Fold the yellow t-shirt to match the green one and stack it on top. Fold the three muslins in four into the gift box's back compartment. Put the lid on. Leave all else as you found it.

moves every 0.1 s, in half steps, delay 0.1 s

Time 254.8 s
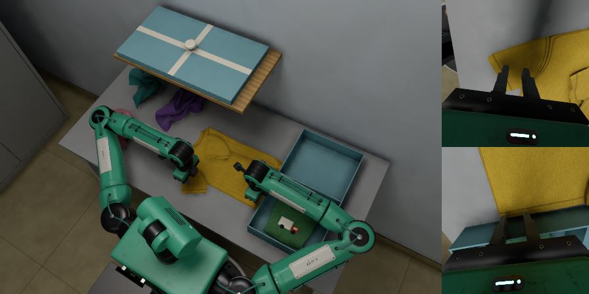C559 R507852398503600502552496585030e580807343 L439854419500600501551499586028e360810465

R492528486496498505500 L484518472
R495530491 L489524481
R496528493 L493526488
R498518497 L499518494
hold
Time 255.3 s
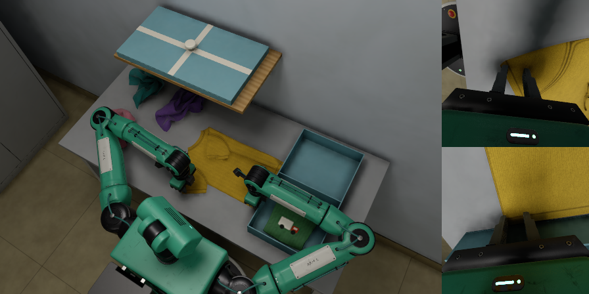C559 R506860396500600500551500586030e581812343 L436860414500600500551500586028e360812466

L499498498
hold
hold
R499500498 L499500498
R499502498 L499502498
R499504498 L499504498
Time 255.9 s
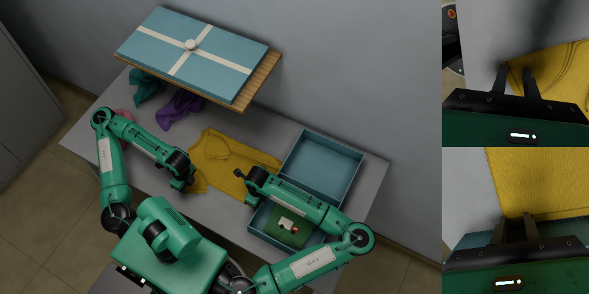C559 R506860396500600500551500586030e581812343 L436861414500600500551500586028e360813466

R499504498 L499504498
R499504498 L499504498
R499504498 L501504497
R499504498 L501504497
R499506498 L499504498
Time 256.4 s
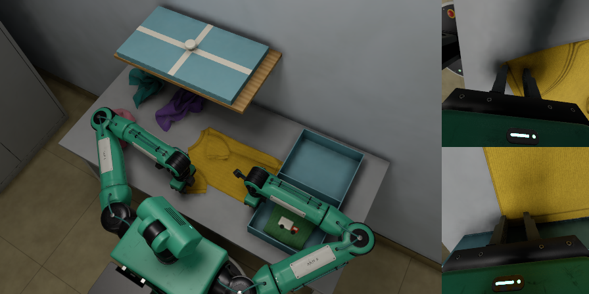C559 R506861396500600500551500586030e582813343 L436862414500600500551500586028e360813466

hold
R499504498 L500504500
R500504500 L501504502
R501504502498500501492 L502504503500500500492
R502502503 L502504503
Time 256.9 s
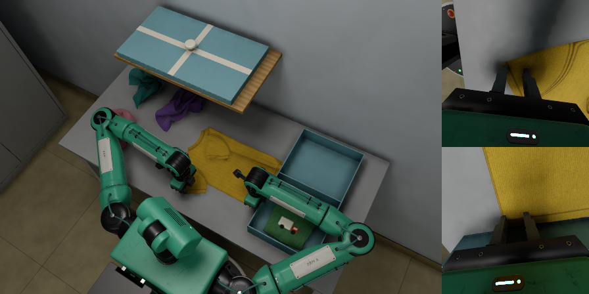C559 R506862396500600500551499586030e582813343 L436862414500600500551500586028e360814466

R503504505500500500494 L502502503500500500495
R503504505 L503504505
R502504503500500500494 L503504505501500502494
R505504504 L503502505
R505502504498500501497 L503502505500500500497
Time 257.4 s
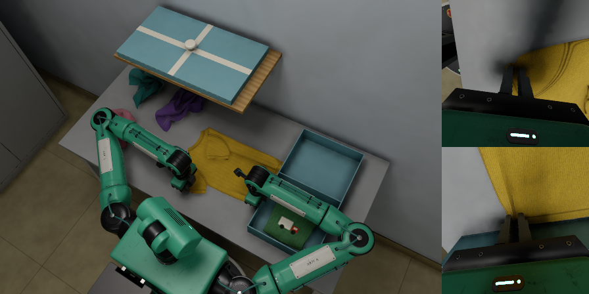C559 R507862397500600500551499586010e581813343 L437862415500600500551500586010e360814466

L503504505
R502504503 L502504503502500499495
hold
hold
hold
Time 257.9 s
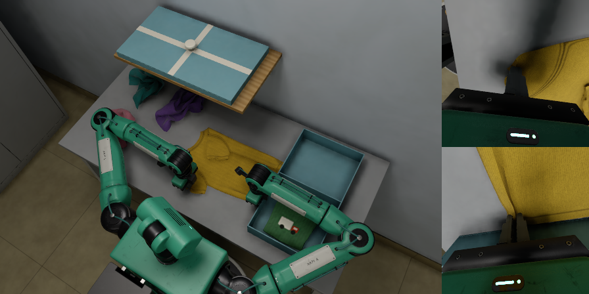C559 R507861398500600500551500586006e581813344 L438862416500600500551500586000e360814466

L500502500
R500502500
L500504500
hold
R500504500
hold
hold
hold
hold
hold
hold
hold
L499502498
hold
R499502498 L499504498
hold
R500504500
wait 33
R501498502 L501494502498500501500
R502492503498500501500 L502486503497500502500
R502486503498498501500 L503482505
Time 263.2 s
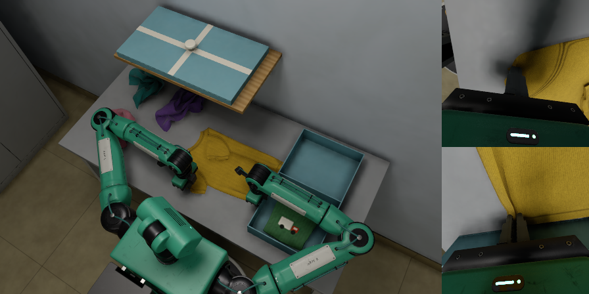C559 R507861398500600499551500586006e581813344 L438861416500600500551500586000e360814466

R502484503498498501500 L503480505498500501500
R502484503497498499500 L504480502498500501500
R504486502496498500500 L505480504498500501500
R504486502 L503480505497500502500
R502486503498500501500 L503480505
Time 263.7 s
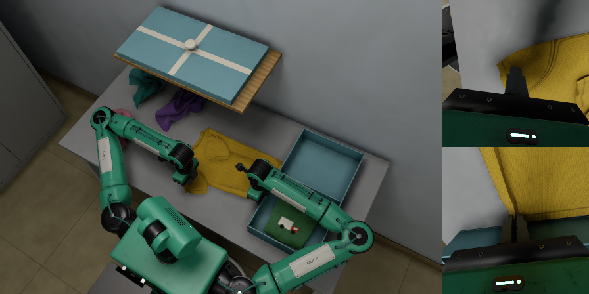C559 R508858400500600497550503586006e581812345 L439856418499600498551503586000e360812466

hold
R500496500
hold
hold
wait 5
L501504490502500499518
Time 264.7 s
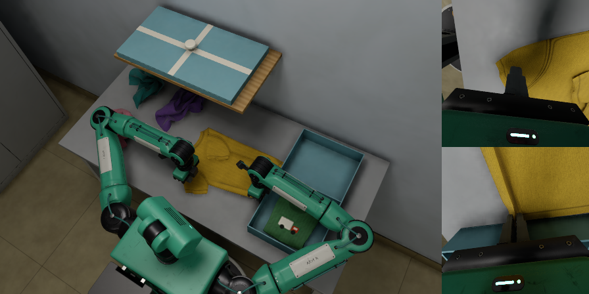C559 R509856401499600496550504586006e581811345 L440854419498600497551504586000e360811466

L501506481503500498536
L501508481505500497500
L499510487
L499514491502500499500
L499516494
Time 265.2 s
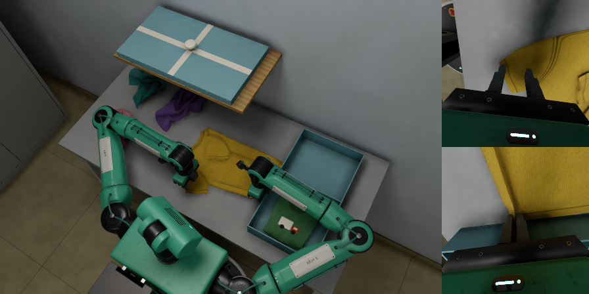C559 R509856401499600496550504586006e581811345 L440856416500600499551501586036e362811466

L499518494
L500518496
L499512498
hold
L499498498
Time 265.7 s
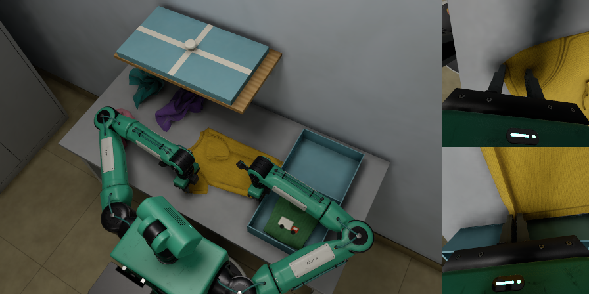C559 R509856401499600496550504586006e581811345 L440861415500600499551501586036e363814467

hold
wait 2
L499500498
L499502498
L499504498
L499504498
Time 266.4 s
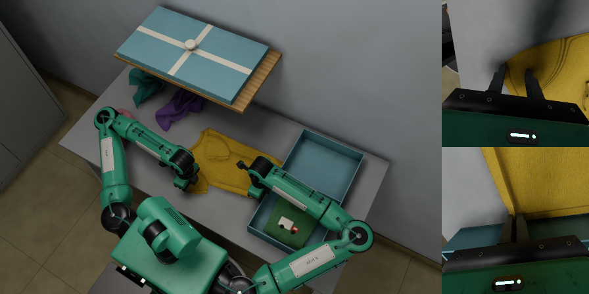C559 R509856401499600496550504586006e581811345 L440861415500600500551501586036e363814467

L499504498
L499506498
L499506498
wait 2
L499504498
L500504500
L501504502
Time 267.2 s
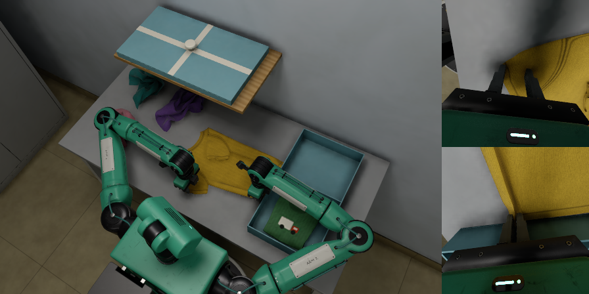C559 R509856401499600496550504586006e581811345 L440862415500600500551500586036e363814467

L502504503501500502490
L503504505501500502490
L503504505500500500493
L502504503
L503504505500500500492
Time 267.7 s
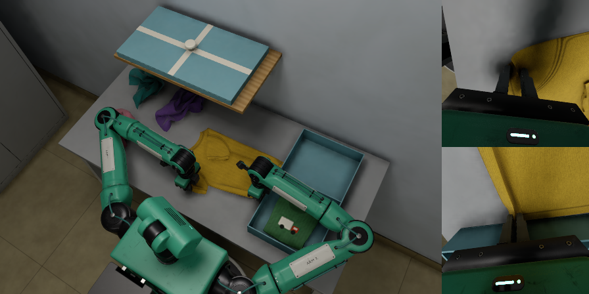C559 R509856401499600496550504586006e581811345 L440862416500600500551500586020e363815467

L504504507
L503504505500500500494
L502504503502500499494
hold
hold
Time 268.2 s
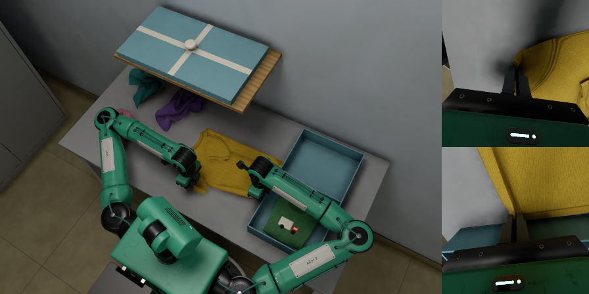C559 R509856401499600496550504586006e581811345 L441862418500600500551500586005e363815467

hold
hold
hold
hold
L499506498
hold
L499504498
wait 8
L499506498
hold
hold
L500504500
hold
hold
L499506498
hold
L499504498
hold
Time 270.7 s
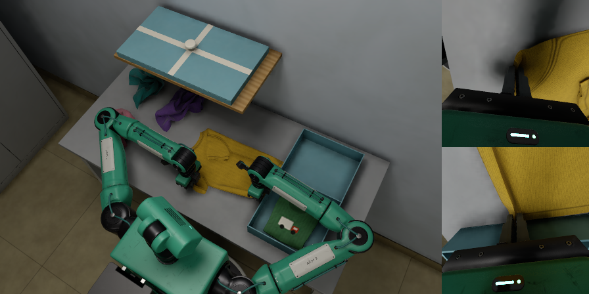C559 R509856401499600496550504586006e581811345 L441862418500600500551500586005e363815467

hold
hold
hold
hold
L499506498
hold
hold
L499504498
hold
hold
hold
hold
L499506498
hold
hold
L499504498
hold
hold
hold
L499506498
hold
L499504498
hold
hold
L499506498
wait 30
R500498500497500499500 L500498500498500501500
L501488502
R501496502497500499500 L502476503497500502500
R501492502496498500500 L503466505497502502500
R502492503494498501500 L506466510497502502500
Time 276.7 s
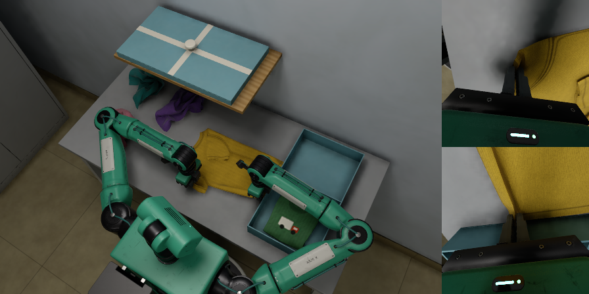C559 R509856401499600494550506586006e580811346 L442859418499600498551502586005e363814467

R503492505493500500495 L508470514495500503500
R504492507493498500500 L509472516493500504500
R503490505491496501500 L512472521493500504500
R503490505491498501500 L515474526493500504500
R506490506491498501500 L518478527493500504500
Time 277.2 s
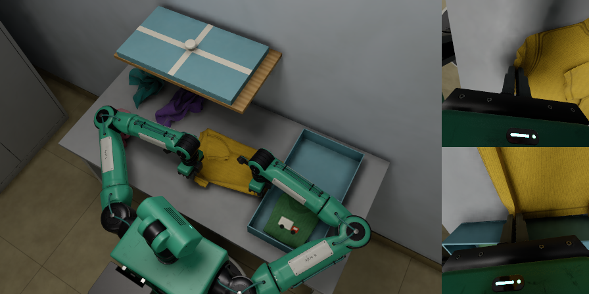C559 R510854403499599487548512587004e579810348 L444851423496600493552508585004e364812466

R504492507489498502500e493490511 L519484528494500506500
R504494507489498502500e492482510 L519490528493500504500
R503496505489496502500e492482510 L517494529493500504500
R505496504490496503500e492486510 L514496529493500504500
R506498506490496503500e492486510 L517498529493500504500
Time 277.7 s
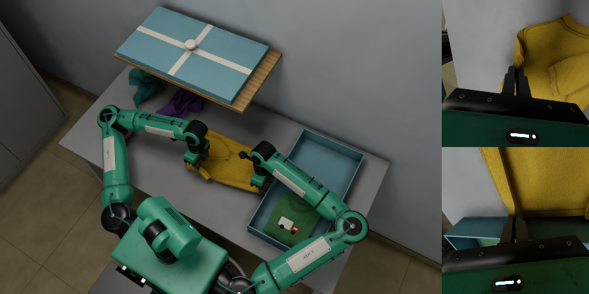C559 R511852405498597477546521586004e577807351 L449848431492599486551516584004e367812467

R504500507489496502500e489486513 L519500528493500504500e512488500
R504498507489496502500e487486514 L519500528493500504500e512476497
R503498505489496502500e487488514 L517498529493500504500e516484500
R504498507489496502500e489488513 L517498529493500504500
R504498507488496503500e487488517 L517500529493500504500
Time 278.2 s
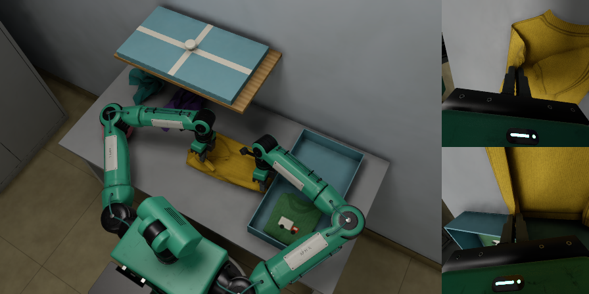C559 R513852407497595468542531585004e574803354 L454848439487597479550524583004e371809467

R504500507488498503500e487488517 L517504529493500504500e523496500
R504502507488498503500e487490517 L519506528493500504500e522486499
R505506504488498503500e485492518 L518508527493500504500e523490500
R505508504488498503500 L516510528491500505500e524502502
R503508505488496503500e486496520 L516514528491498505500e527510503
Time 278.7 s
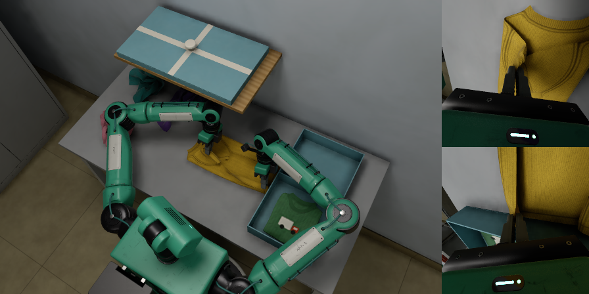C559 R514853409496590457539542582004e570799358 L459849448483595472549532581004e376807467

R503508505488496503500e483492519 L518516527493498504500e526500501
R502508503489498502500e485492518 L514516524493500504500e527490498
R501510502489498502500e485496518 L513516522493500504500e528496500
R501510502490496503500e487498517 L515518521493500504500
R502512503490496503500e487500517 L512520521493500504500
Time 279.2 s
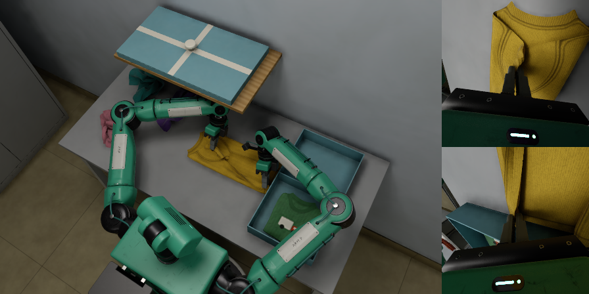C559 R515855411495584447536551578004e567797362 L464854455479591465547541578004e382807467

R501510502492498502500e490504515 L508516514495500503500
R500506500494498501500 L505512509498500504500
hold
R501500497 L502500499500500500500
hold
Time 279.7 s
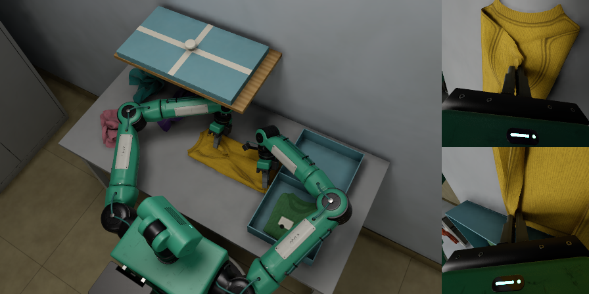C559 R515858412495581441533557575004e565798365 L466858459476589461545546576004e386809468

hold
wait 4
R499496498500502500510 L499496498510500494507
R500494496500502500511 L499492498521500488518
R500494496 L499490498524500486500
R499494498500500500505 L499494498526500485511
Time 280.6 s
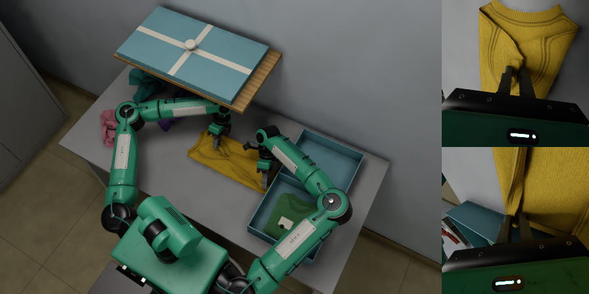C559 R515857411494581441534557575015e565797365 L466857459480592467547538579022e384808468

R500494500 L499498498526500485500
R500494500500500500505 L498500497524500486512
R503494501 L498498497523500484500
R504494502 L500498496523500484505e476488495
R503496505e493492504 L498500497524500486500
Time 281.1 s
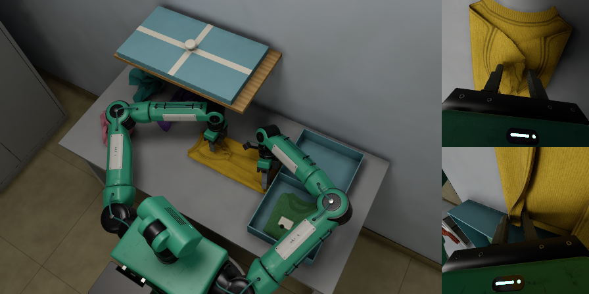C559 R516856412494581441534557575025e565797365 L466857459494599490551512585045e376806467

R503498505e490486506 L499500498524500486506
R504496507 L499500498526500485500
R504498507 L499502498524500486500
L501500497514500492500
hold
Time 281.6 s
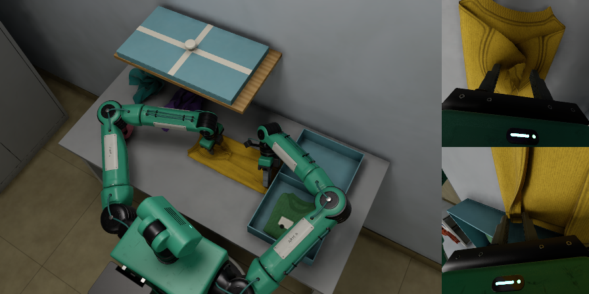C559 R517856414494581441534557575025e563795366 L466857459508599513551485585056e369803466

hold
hold
hold
R502498503 L502500503
R505496509 L506500510
R509496511503500501500 L510500517
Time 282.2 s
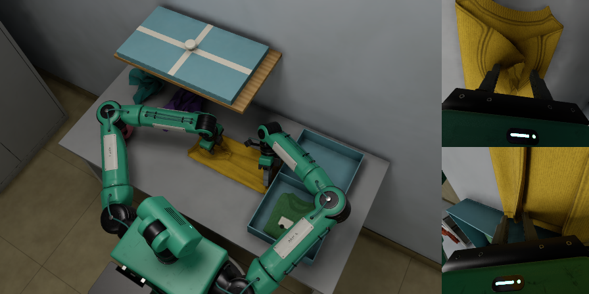C559 R517856415494581441534557575025e563795366 L466857459509599514551483585056e369803466

R511494515503500501503 L515498521
R513494518506502499500 L517498525
R511494519511504496500 L515500526502500499500
R511490519518504494500 L515498526
R510488517520504495503e503484489 L517496525
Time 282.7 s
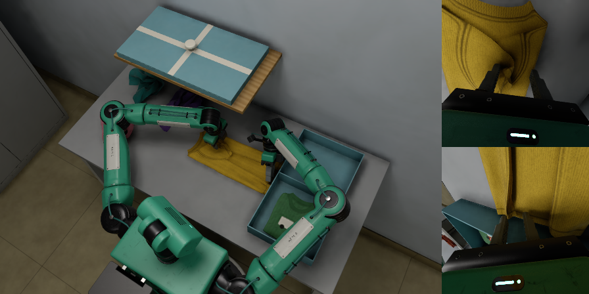C559 R520854420494584447536552578028e563795366 L470858466509598515551483584056e372804466

R508488514520506495500e504482484 L517496525
R505486513522506494500 L515498526e519498501
R504484511525506495500 L514496524
R503480510527506496504 L515492521500500500497
R501480506527508496500 L511490519
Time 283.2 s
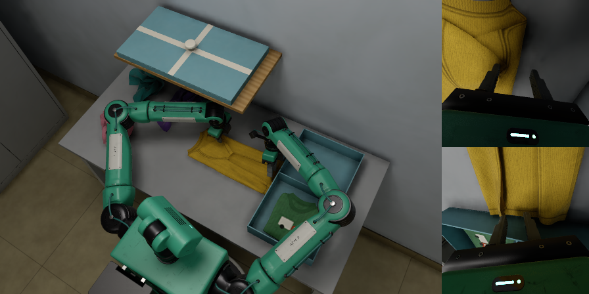C559 R522851424496594466542533585035e565790361 L474857474509598515551483585055e376804467

R499480505525508495500 L508486518
R495480503523508496500 L504480514
R494482501521508497503 L500474512502500499497
R496486500519508496500 L498476508
R497488499512506497500e503488485 L497482506
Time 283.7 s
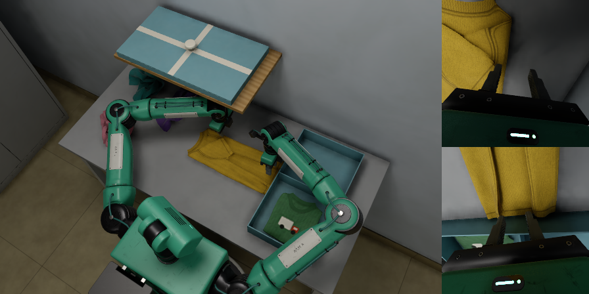C559 R521846425499599487550512586038e568786353 L476853478509598515551482584050e378803466

R497494499507502500500
L497496499
R499498498500500500500
hold
R498498497 L499498498500502500500
R490500494500506500500 L497498499499506503500
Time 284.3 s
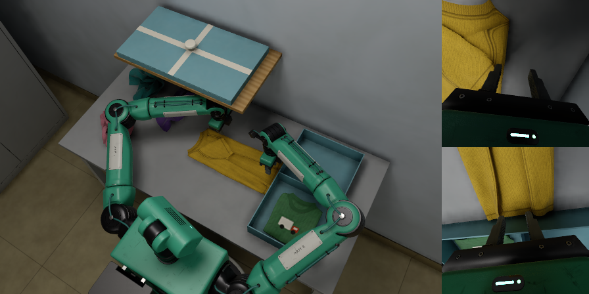C559 R521845425499600492551508585038e569784350 L476851479509598515551482584050e377802466

R477500493502514499500 L494498501499512503497
R463500489503522498500 L489498502499522503500
R452500486503528498500 L483498503499528505500
R444500487502532499500 L483498503499532505500e493498500
R442500488502534499500 L484498505499534505500
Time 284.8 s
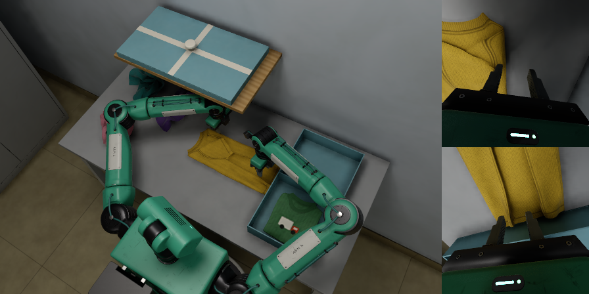C559 R512846423499600494566505575038e567782351 L473851480508599513566485574047e376803466

R439502491503534498500e473476521 L482498506499534505500
R440504493503534498500e469476523 L483498503499534505497
R441502498502534499500e467478526 L485498502499532505500
R443502501502534499500e465480527 L487498501499532505500
R444504507503534498500 L487498501499534505500
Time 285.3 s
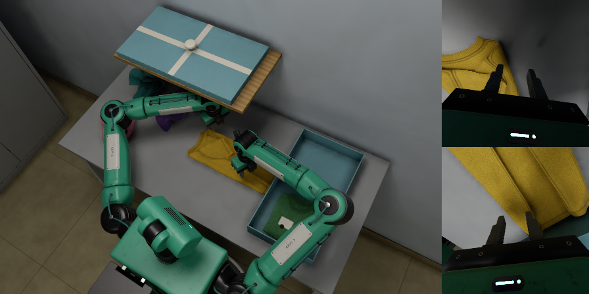C559 R496847422499600497587502550038e559775356 L469851481506599509586490550044e373803466

R444504512503534498500 L487498501499534505500
R446502518503534498500 L487498501499534505500
R449502523503534498500e451484535 L488498500499534505497
R445502530504534500500e445484537 L489498497498534504500
R442502532504534500500e442488539 L491498496497534502500
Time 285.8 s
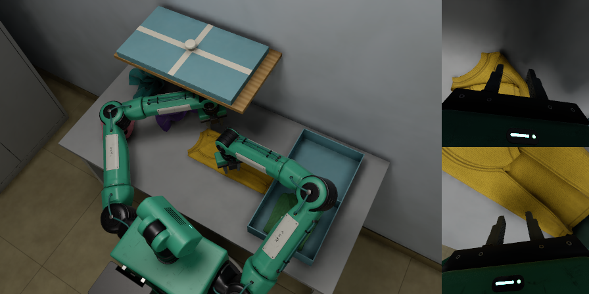C559 R481848427501600500598499520038e548770365 L465851482504600506598495520041e371805466

R435504536503534498500e435492543 L491498496496534500500
R433504537503534498500e430494543 L491500496496534500500
R432504538503534498500e427498542 L489500497497534502500
R433502539503534498500e426500541 L491500496497534502500
R433504539503534498500e425504539 L492502493497534502497
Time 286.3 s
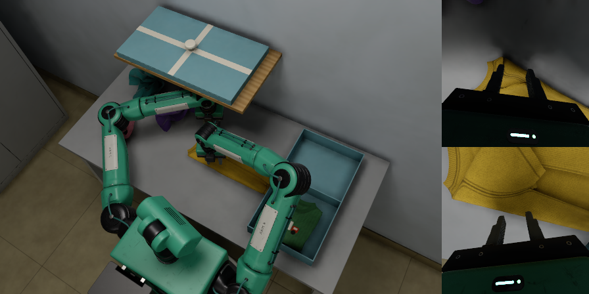C559 R464849438503600502599497487038e529767376 L463851482503600501599497487041e369807466

R433506537504534500500e425506534 L492502493496534500500
R439508534504532500500e429508530 L493502492496534500500
R446508531503532498500e433510528 L494504494497534502500
R455512526503530498500e441512523 L496506493498530501500
R463516519503526498500 L497510495498526501500
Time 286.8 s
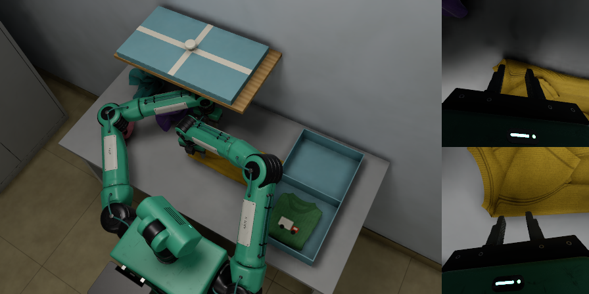C559 R447852448506600503590496457038e509768384 L460853481502600497590497457038e368808467

R475522512503516501500e478528522 L499518494498516501500
R486526508e503540526 L500526496
R498518504e508530518 L501518497
Re503514510
hold
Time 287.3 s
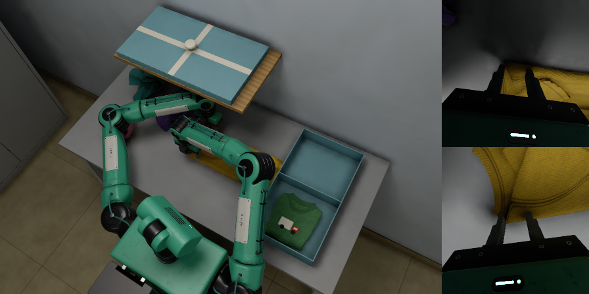C559 R442857451506600504586497448038e504774389 L460858480501600495586497448038e368811467

L501498497
R499498498500500500500
hold
R501498497
hold
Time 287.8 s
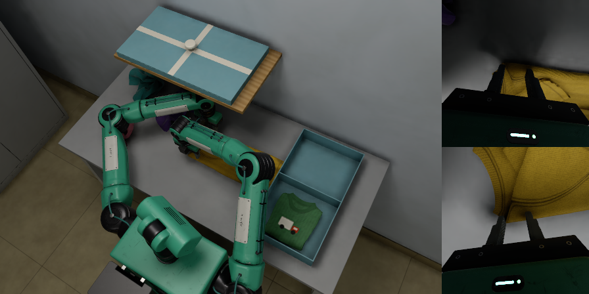C559 R442857451506600504586496449038e504774389 L460858480501600495586497449038e368811467

hold
hold
R501502497500500500503 L502502496
R502508496500500500504 L503506494500500500504
R504510495 L505508493
R504508495502500499500 L503506494
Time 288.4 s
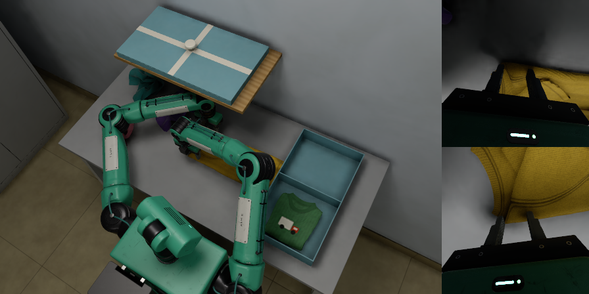C559 R442858451506600504586496449042e504774389 L461859479501600495586497449042e368811467

R502504496 L501504495
hold
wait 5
L501496497
R503498498
hold
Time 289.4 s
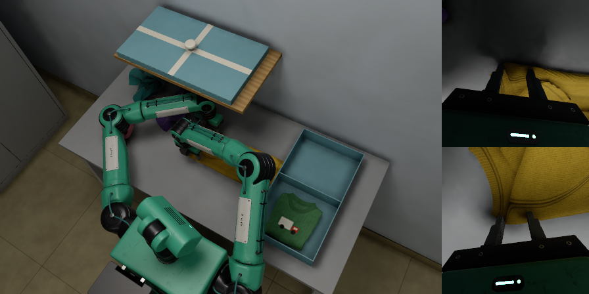C559 R443859451507600504586496449042e504775389 L461860479501600495586497449042e368812467

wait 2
R501500497
R501502497 L501502497
R501504497 L500506496
R501504497 L500506496
R501506497 L501506497
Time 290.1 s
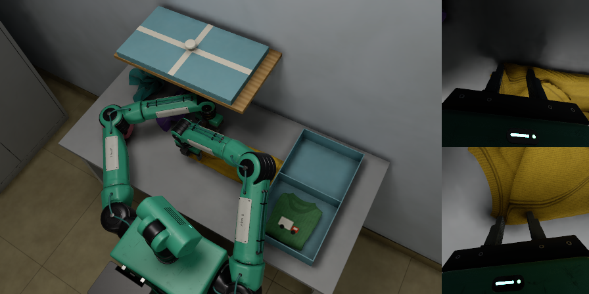C559 R443860451507600504586496449042e505775390 L461861479501600495586497449042e368812467

L501506497
R503504498 L499506498
L499506498
R501504497
hold
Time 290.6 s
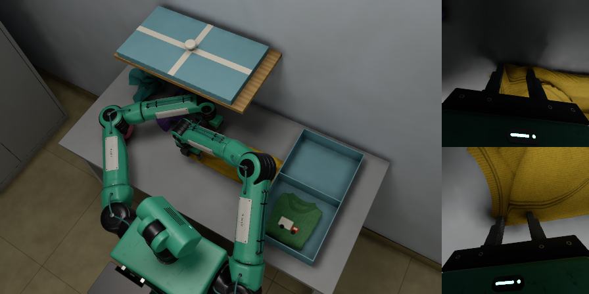C559 R443861451507600504586497449042e505775390 L461862479502600495586496449042e368813467

hold
R501506497 L501506497
hold
R502504496
R502504496500500500490 L501506497500500500490
R502504496500500500490 L501506497500500500490
hold
R503506498500500500503 L499506498499500503500
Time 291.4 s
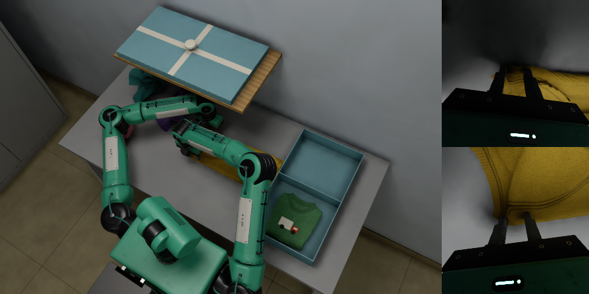C559 R443861451506600505586497449032e505775390 L461862479502600495586496449033e368813467

R503506498500500500494 L499506498499500503494
R502504496500500500490 L501506497
L501506497501500502494
hold
hold
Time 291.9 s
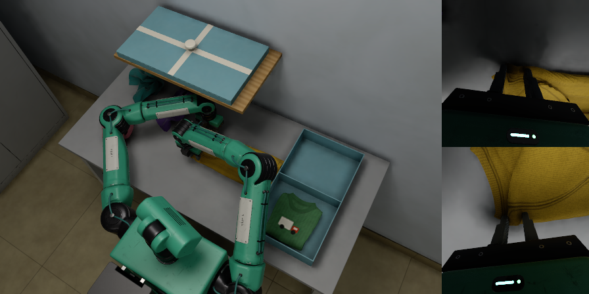C559 R444861451506600505586497448025e506775390 L461861478502600495586496449028e368813467

hold
R501506497500500500494 L499506498500500500490
L499506498500500500490
L499506498499500503503
hold
